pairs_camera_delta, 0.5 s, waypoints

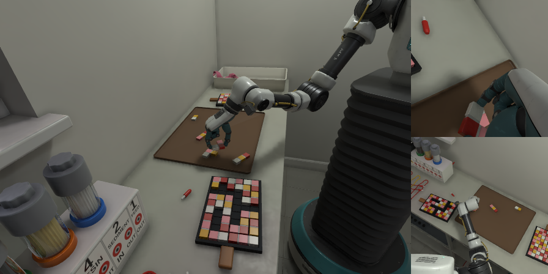R 45 29 813, 6 84 54, -98 15 -13, 27, tips 15 17 124, 15 74 126, 7 45 63, -10 43 56, -22 42 51. Base. Camera 526, -7 -84 -53

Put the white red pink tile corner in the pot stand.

position x=-21 y=+30 z=-30 rotation rx=+2.3 ry=+26.0 rz=+16.5 grip=-15 thumb thumb_x=+1 thumb_y=+12 thumb_z=-2 index index_x=+1 index_y=-12 index_z=-2 middle middle_x=+0 middle_y=+0 middle_z=+0 ring ring_x=+0 ring_y=+0 ring_z=+0 little little_x=+1 little_y=-1 little_z=+1 | base forward=+0 left=+0 turn_left=+0.1
